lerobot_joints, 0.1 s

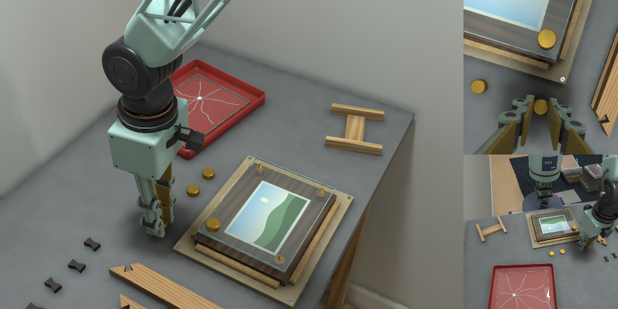R joints 1 53 92 0 36 -10, 884 -19 36, 0 0 -100, -15 99 0, 24. Torso joints 168. Camera 456 507 808, 35 -65 -68, -87 -49 2
{"j1.pos": 1.2, "j2.pos": 53.0, "j3.pos": 91.6, "j4.pos": -0.3, "j5.pos": 35.6, "j6.pos": -9.9, "grip.pos": 14, "t1.pos": 167.8}

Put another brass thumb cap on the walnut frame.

{"j1.pos": 1.2, "j2.pos": 51.3, "j3.pos": 92.5, "j4.pos": -0.3, "j5.pos": 36.4, "j6.pos": -26.1, "grip.pos": 1, "t1.pos": 167.8}
